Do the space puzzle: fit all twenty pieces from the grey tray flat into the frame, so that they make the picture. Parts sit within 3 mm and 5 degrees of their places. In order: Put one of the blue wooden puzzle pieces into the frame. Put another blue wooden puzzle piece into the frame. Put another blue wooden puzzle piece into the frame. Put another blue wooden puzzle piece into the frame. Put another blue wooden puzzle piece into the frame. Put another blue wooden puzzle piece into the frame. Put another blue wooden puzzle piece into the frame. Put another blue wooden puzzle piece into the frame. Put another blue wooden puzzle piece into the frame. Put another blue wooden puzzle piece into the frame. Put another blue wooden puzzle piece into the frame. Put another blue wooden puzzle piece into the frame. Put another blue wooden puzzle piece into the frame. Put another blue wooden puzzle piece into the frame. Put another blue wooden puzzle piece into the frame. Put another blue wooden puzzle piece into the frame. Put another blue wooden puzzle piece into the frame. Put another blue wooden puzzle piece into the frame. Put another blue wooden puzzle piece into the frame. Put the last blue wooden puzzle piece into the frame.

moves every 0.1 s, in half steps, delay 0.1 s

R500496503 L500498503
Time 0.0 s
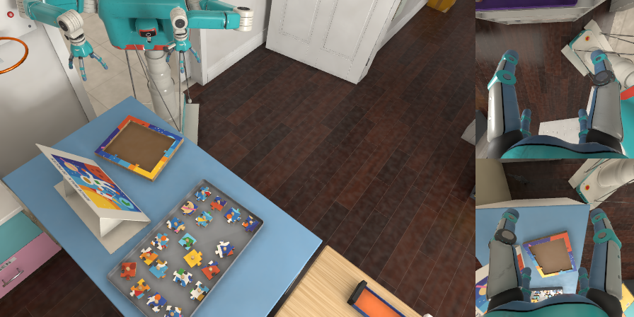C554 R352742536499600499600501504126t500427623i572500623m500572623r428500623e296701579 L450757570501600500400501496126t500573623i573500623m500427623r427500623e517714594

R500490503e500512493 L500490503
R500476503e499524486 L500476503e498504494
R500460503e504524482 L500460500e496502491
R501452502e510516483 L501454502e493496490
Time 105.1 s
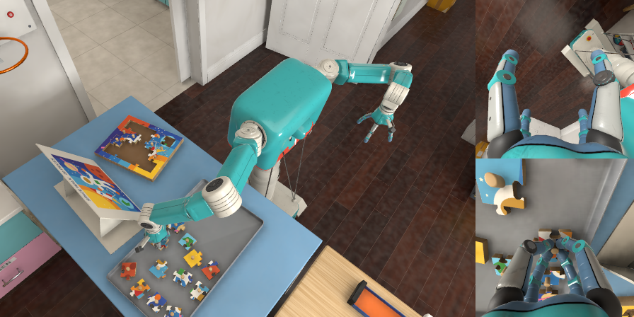C554 R441809371500600501473499596009t500489624i512500624m500512624r488500624e501714368 L660765480500600501436501423126t500573623i573500623m500427623r427500623e690738540

Rt500505497i494500496m500493496r507500496
R500490500t500508495i489500493m500488492r512500493
R500478500t500509495i488500493m500486492r513500493
R500462500m500487493
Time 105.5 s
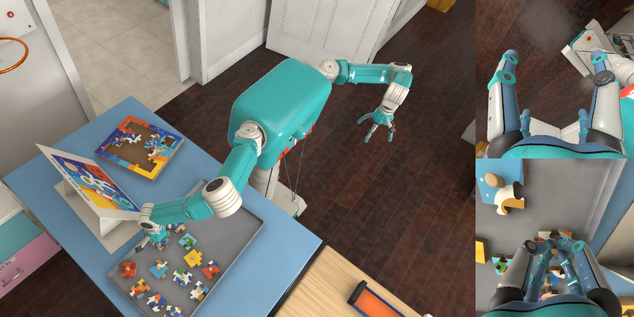C554 R441809371500600501473499596007t500490623i510500623m500511624r489500623e501714368 L660765480500600501436501423126t500573623i573500623m500427623r427500623e690738540

R500454503
R503452510500496500500
R507456520499490498500e518478504
R512466538499484498500e515476507
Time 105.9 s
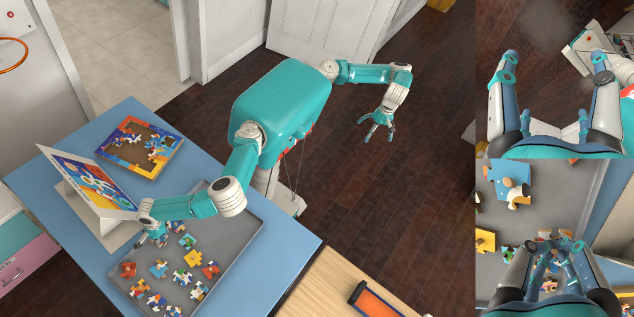C554 R441800372499600501472499596007t500490623i510500623m500511623r489500623e505712368 L660765480500600501436501423126t500573623i573500623m500427623r427500623e690738540

R518476559500476500500e512480506
R523486580500466500500e506480508
R525494596502460499500e495478511
R520498606502458499500
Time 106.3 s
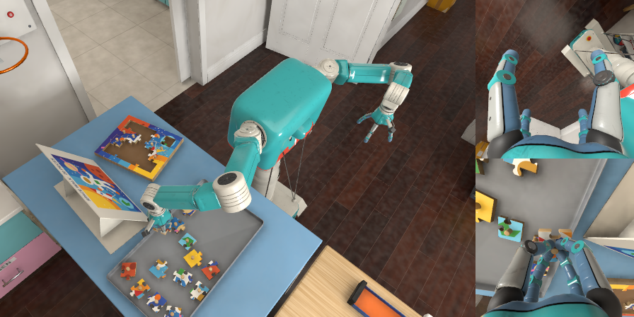C554 R446795384500600500455500589007t500490623i510500623m500511623r489500623e508707370 L660765480500600501436501423126t500573623i573500623m500427623r427500623e690737540

R515498613502454499500
R506498614501452502500
R499496612501454502500
R490496613502454499500
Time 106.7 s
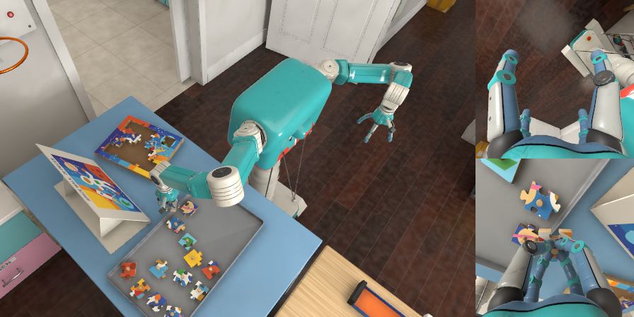C554 R449795407500600500429500570007t500490623i510500623m500511623r489500623e502705372 L660765480500600501436501423126t500573623i573500623m500427623r427500623e690737540

R482498612502452499500
R472498611502452499500
R462498608502452499500
R452498604502454499500
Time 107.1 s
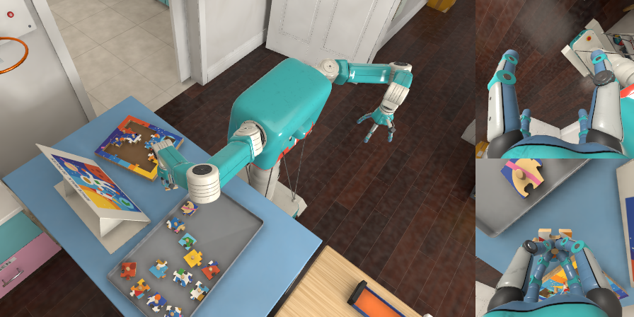C554 R447795431500600500409500542007t500490623i510500623m500511623r489500623e484710378 L660765480500600501436501423126t500573623i573500623m500427623r427500623e690737540

R444498600501454502500
R436496593501452502500
R430496587500452500500
R427498580500456500500
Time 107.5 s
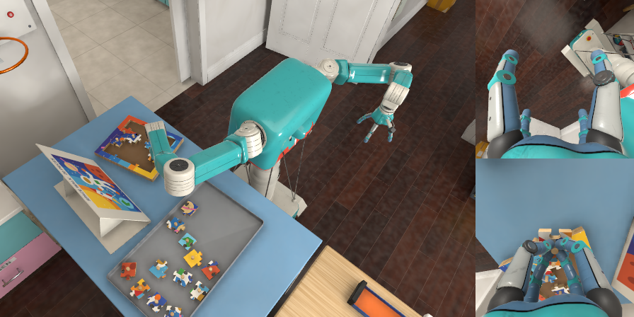C554 R435795453500600501400500509007t500490623i510500623m500511623r489500623e465721389 L660765480500600501436501423126t500573623i573500623m500427623r427500623e690737540

R427500573500458500500
R433502558501464502500
R442504546501470502500
R456506534501478502500
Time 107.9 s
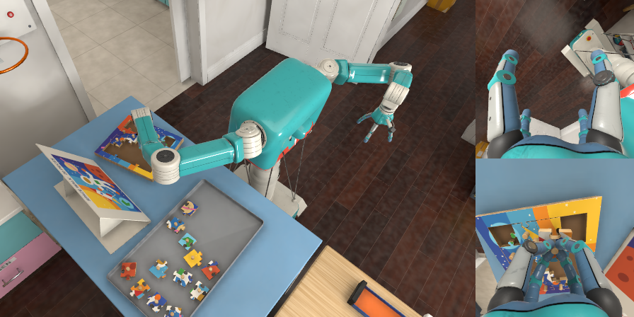C554 R420795468500600500402500478007t500490623i510500623m500511623r489500623e453729405 L660765480500600501436501423126t500573623i573500623m500427623r427500623e690737540

R468508523500484500500
R481508514500490500500
R489508508
R494508502501498502500
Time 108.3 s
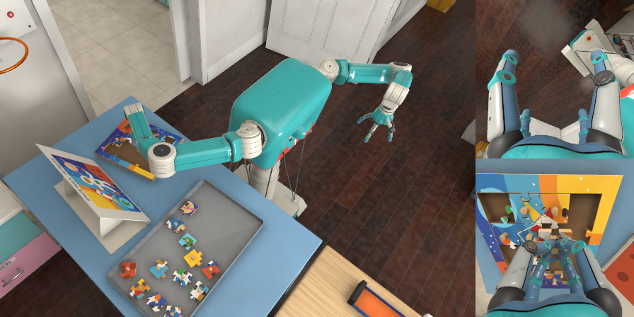C554 R413797474501600500406501465007t500490623i510500623m500511623r489500623e450733412 L660765480500600501436501423126t500573623i573500623m500427623r427500623e690737540

R497508500
R500506500
R501506502
R500504500i489499494r512499493
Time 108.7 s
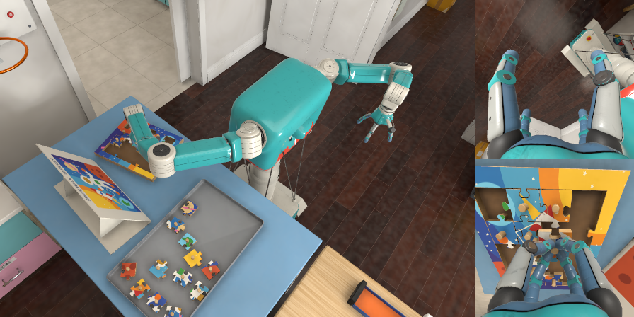C554 R412799474500600501406500465007t500490623i510500623m500511623r489500623e449734413 L660765480500600501436501423126t500573623i573500623m500427623r427500623e690737540

R500502500
R500500500
hold
Ri489499495r512499494
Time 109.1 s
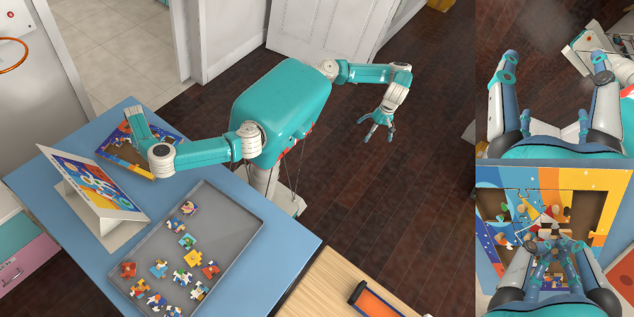C554 R412800474500600501406500465007t500490623i510500623m500511623r490500623e449734413 L660765480500600501436501423126t500573623i573500623m500427623r427500623e690737540

Ri489499495r512499494
R500498500i489499495r512499494
R502506499i489499494r512499493
R502514499i489499494r512499493
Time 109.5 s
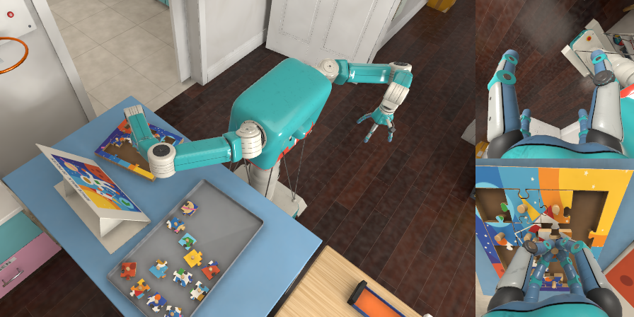C554 R413800474500600501406500465007t500490623i510500623m500511623r489500623e449734413 L660765480500600501436501423126t500573623i573500623m500427623r427500623e690737540

R502516499i489499494r512499493
R500514500i489499494r512499494
R500512500i489499494r512499494
R500512500i489499494r512499494
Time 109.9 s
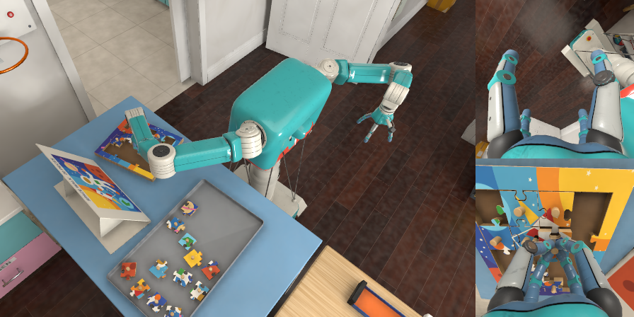C554 R413803474500600501406500465007t500490623i510500623m500511623r489500623e449735413 L660765480500600501436501423126t500573623i573500623m500427623r427500623e690737540

R500512500i489499494r512499493
R498512501i489499494r512499493
R498512501i489499494r512499493
R500510500i489498494r512499494
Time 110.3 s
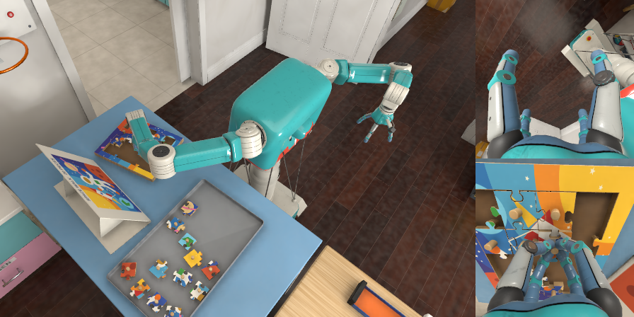C554 R413806474500600501406500465007t500490623i510500623m500511623r489500623e449736413 L660765480500600501436501423126t500573623i573500623m500427623r427500623e690737540

R500506500i489498494r512498494
Ri489498494r512498494
Ri490498494r512498493
Ri489498494r512498493
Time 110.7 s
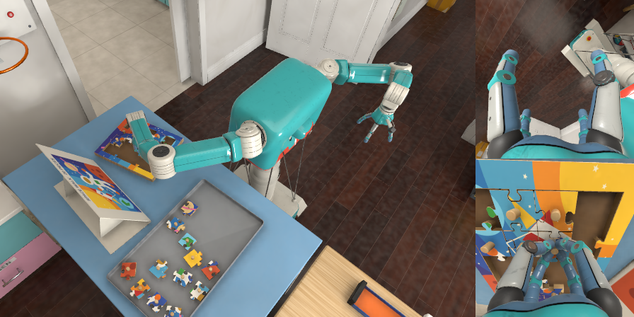C554 R413808474500600501406500465007t500490623i510500623m500511623r489500623e449737413 L660765480500600501436501423126t500573623i573500623m500427623r427500623e690737540

Rt500506497i492499496m500491495r509499495
Rt500502499i497500499m500497499r503500499
R500500500t500499500i501500500m500501500r499500500
R500498500t500498500i502500500m500502500r498500500
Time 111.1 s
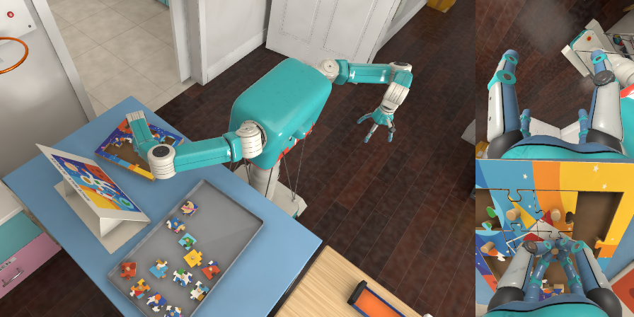C554 R413808474500600501406500465007t500490623i510500623m500511623r489500623e449737413 L660765480500600501436501423126t500573623i573500623m500427623r427500623e690737540

Rt500497500i503500500m500503500r497500500
R500496500t500496500i504500500m500504500r496500500
R500492500t500492500i508500500m500508500r492500500
R500486500m500506500r494500500
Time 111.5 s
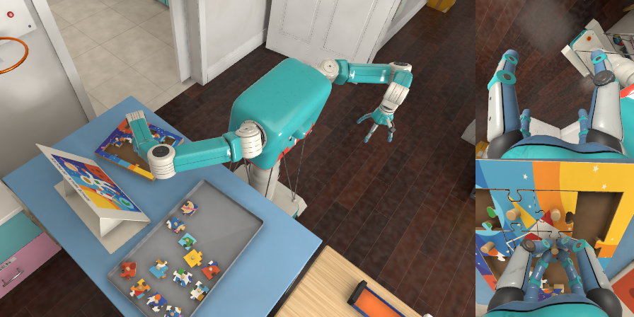C554 R413808474500600501406500465013t500487623i513500623m500514624r486500623e449737413 L660765480500600501436501423126t500573623i573500623m500427623r427500623e690737540

R500480500
R500472500
R500466500
R504466492
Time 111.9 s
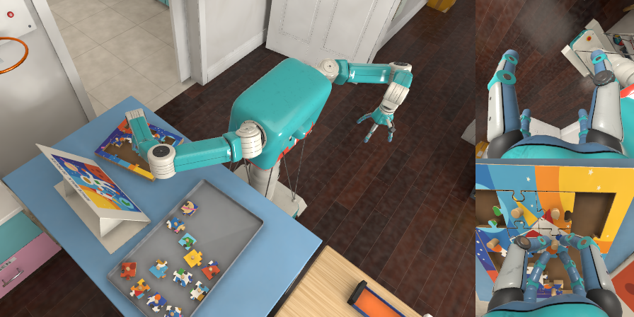C554 R413804474500600501406500465026t500480623i519500623m500520624r481500623e449735413 L660765480500600501436501423126t500573623i573500623m500427623r427500623e690737540

R509472479
R520484456
R530494436
R542500415
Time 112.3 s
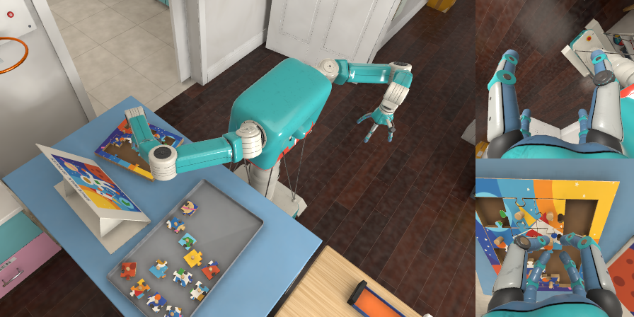C554 R415798469500600501406500465026t500480623i520500623m500520624r480500623e452732407 L660765480500600501436501423126t500573623i573500623m500427623r427500623e690737540

R553500403
R562500394
R567498390
R568498389499500498500
